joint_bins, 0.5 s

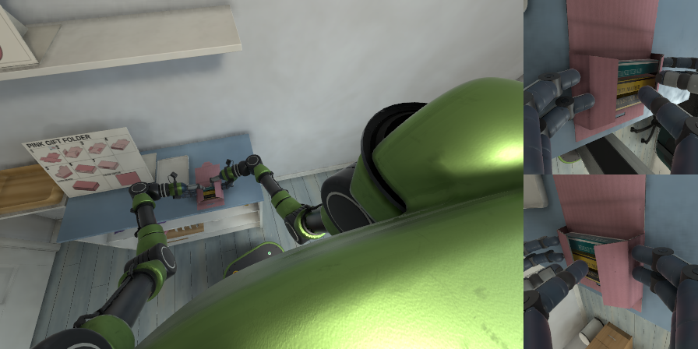R joints 0 2 78 81 -70 83, 523 -36 44, 19 58 -79, -25 -75 -61, 43, tips 0 -31 145, 12 29 146, -12 29 146. L joints 3 21 56 71 -101 62, 546 65 51, -1 -58 -81, -31 -77 56, 50, tips 0 36 146, 12 -38 148, -12 -23 143. Torso joints 707. Base. Camera 86 -33 893, 40 -23 -89, -51 -86 0

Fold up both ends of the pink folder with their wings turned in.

128 129 127 128 128 128 86 128 128 128 128 129 129 128 129 129 118 85 190 121 163 96 186 128 135 128 128 124 127 128 105 124 128 128 128 128
